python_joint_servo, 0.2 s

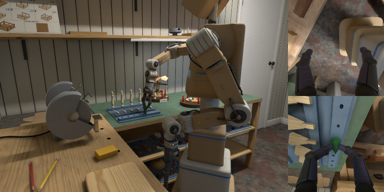R joints 86 25 -113 83 -53 -2 3, 446 -189 853, 12 17 -98, -82 57 0, 11, tips 0 -15 145, 0 12 146. L joints -34 -8 1 114 31 -78 55, 130 291 704, 0 0 -100, 0 -100 0, 126, tips 0 75 146, 0 -74 147. Torso joints 559. Base. Camera -61 1033 1263, 38 -89 -24, -92 -39 -1
right.servo_j([1.497, 0.442, -1.968, 1.456, -0.925, -0.041, 0.051])
right.gripper.move(0.011)
right.move_thumb(0.000, -0.015, 0.145)
right.move_index(0.000, 0.012, 0.146)
left.servo_j([-0.590, -0.138, 0.011, 1.994, 0.541, -1.360, 0.952])
left.gripper.move(0.126)
left.move_thumb(0.000, 0.075, 0.146)
left.move_index(0.000, -0.074, 0.147)
torso.move(0.559)
base.move(0.000, 0.000, 0.000)

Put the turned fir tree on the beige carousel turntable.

right.servo_j([1.504, 0.445, -1.965, 1.465, -0.932, -0.041, 0.057])
right.gripper.move(0.000)
right.move_thumb(0.000, -0.007, 0.142)
right.move_index(0.000, 0.001, 0.141)
